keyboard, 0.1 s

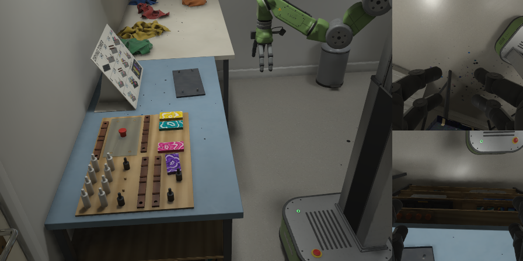R 250 682 1438, 0 100 0, 10 0 -100, 126, tips 18 -74 147, 18 74 147, -18 74 147, -18 -74 147. L 704 591 396, 22 97 14, -53 0 85, 37, tips 18 27 146, 18 -26 146, -18 -26 146, -18 26 146. Base. Camera 887, -3 58 81, 100 5 0

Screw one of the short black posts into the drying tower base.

B 12 4 -3.2
